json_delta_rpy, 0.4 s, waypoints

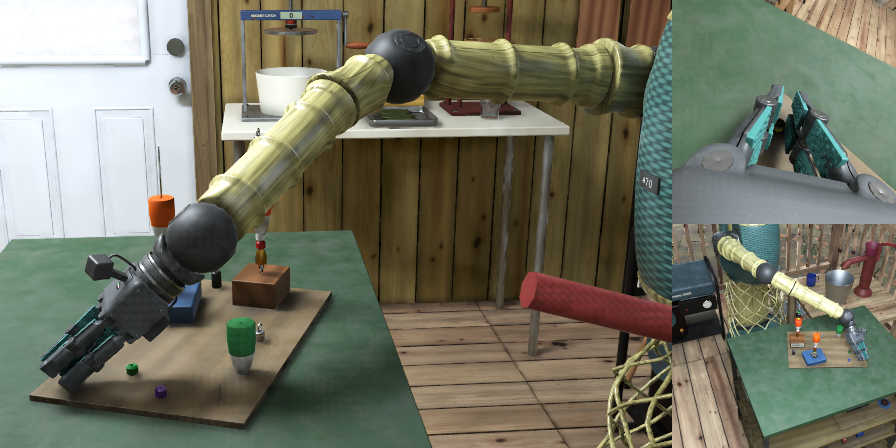R 1060 234 42, 75 10 -66, 14 -99 0, 14. Camera 857 1235 531, -12 -95 -30, -99 13 0

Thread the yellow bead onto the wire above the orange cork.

{"arm": {"position": {"x": -5.8, "y": -13.8, "z": 38.9}, "rotation": {"roll": 0.0, "pitch": -0.1, "yaw": -2.0}, "grip": 0.09}}
